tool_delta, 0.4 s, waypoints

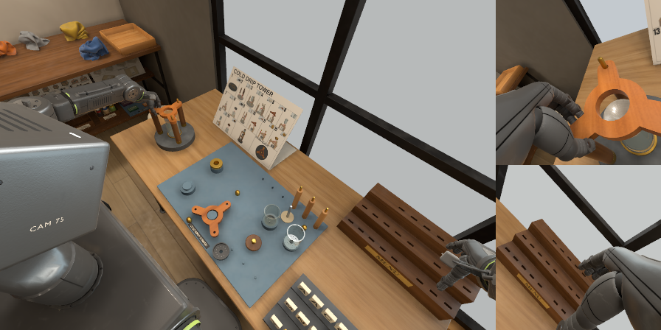R 426 484 129, 0 100 0, 66 0 75, 81, tips 13 -10 103, 18 89 104, 3 90 105, -11 90 102, -24 88 86. L -381 653 814, 8 100 0, -8 0 -100, 26, tips 12 -21 105, 17 -59 106, 3 -59 105, -11 -57 102, -23 -54 92. Base. Camera 820, 2 78 62, 100 -3 0

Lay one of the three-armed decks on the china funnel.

R500500500500500500500 L505502478501500502507t500504500i500496500m500497500r500497500l500495500 B500500500
